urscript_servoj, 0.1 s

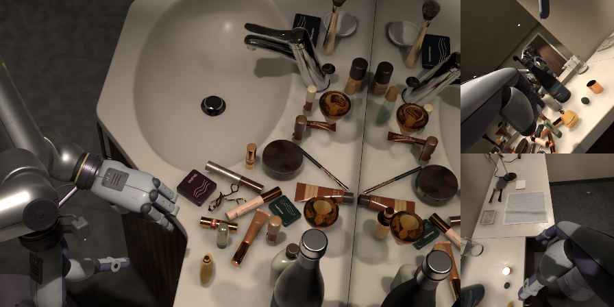R joints -17 0 102 133 -83 -14, 386 -285 246, 63 1 -78, -53 -72 -44, 106, tips 16 -12 136, 28 115 137, 6 116 138, -18 116 134. L joints -49 34 114 46 -41 -56, 498 -119 158, 60 -15 -79, -65 48 -59, 0, tips 23 -48 89, 22 -52 137, 5 -37 99, -11 -30 88. Camera 474 -742 1353, 11 53 -84, 99 -14 4
servoj([-0.3013, 0.0015, 1.7865, 2.3219, -1.4572, -0.2493]) # right
rq_move(0) # right
set_thumb([0.016, -0.012, 0.136]) # right
set_index([0.028, 0.115, 0.137]) # right
set_middle([0.006, 0.116, 0.138]) # right
set_ring([-0.018, 0.116, 0.134]) # right
servoj([-0.8627, 0.5854, 1.9970, 0.8047, -0.7136, -0.9696]) # left
rq_move(255) # left
set_thumb([0.023, -0.048, 0.089]) # left
set_index([0.022, -0.052, 0.137]) # left
set_middle([0.005, -0.037, 0.099]) # left
set_ring([-0.011, -0.030, 0.088]) # left

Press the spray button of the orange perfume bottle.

servoj([-0.3022, 0.0013, 1.7870, 2.3211, -1.4574, -0.2478]) # right
servoj([-0.9457, 0.4910, 2.1248, 0.8278, -0.8303, -1.0038]) # left
set_thumb([0.023, -0.048, 0.088]) # left
set_index([0.023, -0.051, 0.137]) # left
set_middle([0.005, -0.036, 0.099]) # left
